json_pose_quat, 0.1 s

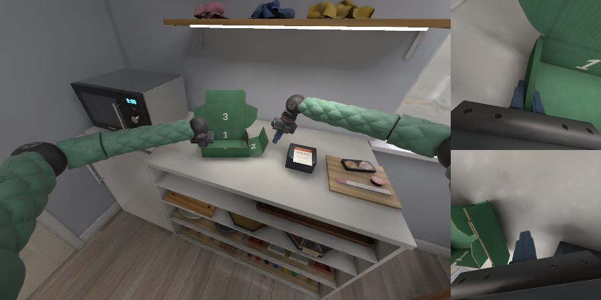R 863 -263 55, 0 28 -96, 1 -96 -28, 0. L 875 113 25, 55 0 -83, 1 -100 0, 10. Base. Head 0 38. Camera 146 -2 561, 78 0 -62, 0 -100 0
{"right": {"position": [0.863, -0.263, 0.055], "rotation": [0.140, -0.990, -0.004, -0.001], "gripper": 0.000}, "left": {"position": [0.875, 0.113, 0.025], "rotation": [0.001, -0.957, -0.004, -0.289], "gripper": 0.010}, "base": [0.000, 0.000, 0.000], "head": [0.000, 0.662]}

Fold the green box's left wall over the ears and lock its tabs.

{"right": {"position": [0.864, -0.263, 0.055], "rotation": [0.140, -0.990, -0.004, 0.000]}, "left": {"position": [0.874, 0.113, -0.001], "rotation": [0.002, -0.951, -0.007, -0.308], "gripper": 0.007}, "head": [-0.001, 0.665]}
